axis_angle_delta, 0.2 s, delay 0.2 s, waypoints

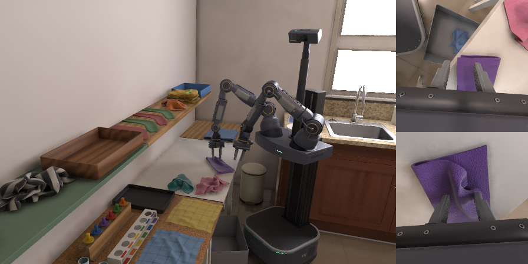R 383 -351 779, 9 25 -96, -94 35 0, 42. L 351 -141 843, 27 4 -96, 95 -20 26, 40. Base. Camera 1532 1277 1670, -49 -81 -33, -86 51 1

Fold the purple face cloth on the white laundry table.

right position: -0.1 0.0 -1.0; rotation: -0.28 -0.68 0.68 0.1
left position: 0.0 0.0 0.0; rotation: -0.41 -0.91 0.09 0.4
base: 0.0 -0.1 0.0
